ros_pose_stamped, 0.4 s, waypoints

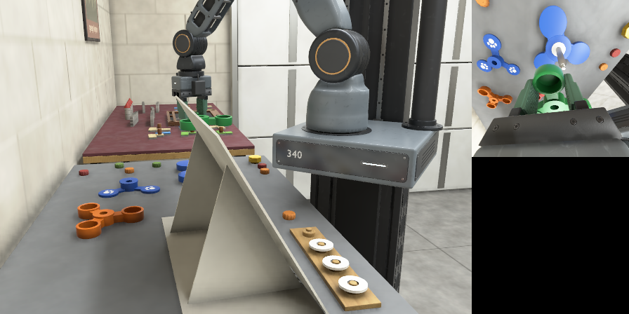R 84 -400 181, 0 0 -100, -92 40 0, 46. Base. Camera 1015 325 360, -82 -52 -25, -53 85 -1
pose: {position: {x: 0.0838, y: -0.4003, z: 0.1815}, orientation: {x: 0.549, y: -0.836, z: 0.000, w: 0.001}}
gripper: {position: 0.0460}
base: {forward: 0.0000, left: 0.0000, turn_left: 0.000}

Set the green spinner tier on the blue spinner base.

pose: {position: {x: 0.0072, y: -0.4072, z: 0.1684}, orientation: {x: 0.588, y: -0.809, z: 0.001, w: 0.002}}
gripper: {position: 0.0380}
base: {forward: 0.0001, left: 0.0000, turn_left: 0.000}
